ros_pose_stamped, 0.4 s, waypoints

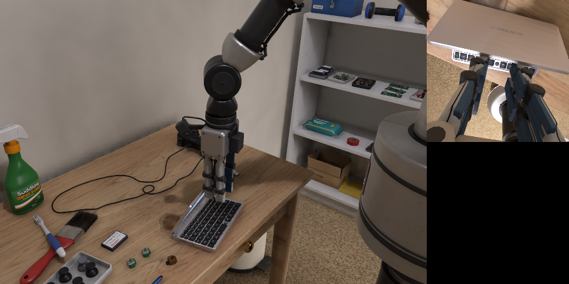R 399 325 873, 0 0 -100, 25 -97 0, 30. Camera -28 873 1362, 55 -68 -48, -77 -64 1
pose: {position: {x: 0.3989, y: 0.3247, z: 0.8726}, orientation: {x: -0.992, y: -0.124, z: 0.000, w: 0.001}}
gripper: {position: 0.0305}

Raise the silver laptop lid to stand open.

pose: {position: {x: 0.4344, y: 0.3336, z: 0.8870}, orientation: {x: -0.992, y: -0.124, z: -0.001, w: 0.001}}
